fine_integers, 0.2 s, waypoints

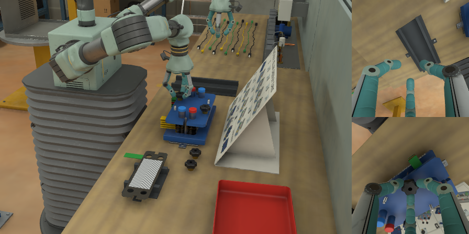R 409 -95 106, 3 4 -100, 92 39 4, 29, tips 0 -23 146, 19 11 147, -19 12 146. L 492 265 237, 0 0 -100, 0 -100 0, 44, tips 0 30 147, 26 -15 146, -26 -15 146. Base. Camera 684 -1395 692, -19 87 -46, 97 22 1
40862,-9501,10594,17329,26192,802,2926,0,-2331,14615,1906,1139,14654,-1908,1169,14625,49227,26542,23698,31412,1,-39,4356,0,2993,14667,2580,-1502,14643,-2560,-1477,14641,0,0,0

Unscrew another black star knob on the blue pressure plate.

40765,-9394,11685,24607,19850,827,4046,0,-2975,14641,2484,1512,14647,-2516,1513,14678,49178,26540,23761,31413,1,-16,4405,0,3007,14668,2616,-1511,14652,-2550,-1528,14655,-5,-2,1
